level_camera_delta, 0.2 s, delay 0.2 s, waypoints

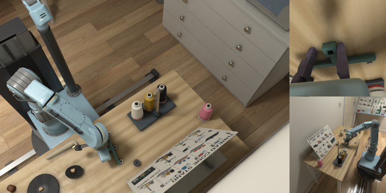R -202 1214 369, 0 100 0, -41 -1 91, 42. Base. Camera 1228, -1 88 47, 100 1 0

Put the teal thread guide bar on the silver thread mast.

R500499500500499500460 B500500500
